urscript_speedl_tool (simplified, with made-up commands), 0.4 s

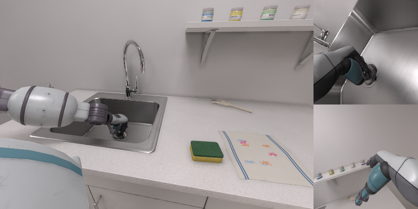R 592 -114 197, -45 50 74, 63 -41 66, 119, tips 21 -14 152, 30 130 154, 6 130 155. L -225 495 602, -21 95 22, -55 7 -83, 6, tips 22 -46 152, 30 -67 153, 5 -77 155. Camera 523, 0 45 89, 100 0 0

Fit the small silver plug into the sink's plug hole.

right: speedl(in_tool([0.000, 0.000, 0.000, 0.00, 0.00, 0.00]), a=5)
right: rq_move(0)
right: set_thumb([0.000, 0.000, 0.000])
right: set_index([0.000, 0.000, 0.000])
right: set_middle([0.000, 0.000, 0.000])
left: speedl(in_tool([0.003, 0.000, 0.007, 0.00, 0.00, 0.00]), a=5)
left: rq_move(228)
left: set_thumb([0.001, 0.016, 0.004])
left: set_index([0.002, -0.010, 0.002])
left: set_middle([-0.001, -0.018, 0.004])
